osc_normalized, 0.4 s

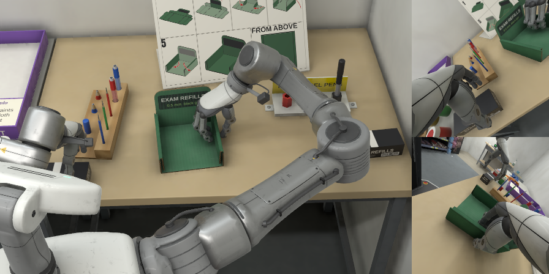R 553 -415 23, 0 -2 -100, 9 100 -2, 18, tips 16 34 134, 25 68 135, 7 68 135, -11 68 132. L 507 -66 68, -3 3 -100, -96 27 3, 81, tips 11 -2 134, 25 -99 135, 7 -100 135, -12 -100 132. Base. Camera -530 -152 1107, 70 -15 -70, -24 -97 -3

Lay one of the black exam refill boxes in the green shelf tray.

[0.000, 0.000, 0.000, 0.000, 0.000, 0.000, 0.66, 0.000, 0.000, 0.000, 0.000, 0.000, 0.000, 0.000, 0.000, 0.000, 0.000, 0.000, 0.000, 0.010, -0.003, -0.234, 0.004, 0.004, 0.000, -0.34, 0.010, -0.036, 0.001, -0.002, 0.047, 0.000, -0.001, 0.050, 0.000, 0.000, 0.037, 0.000, 0.000, 0.000, 0.000]
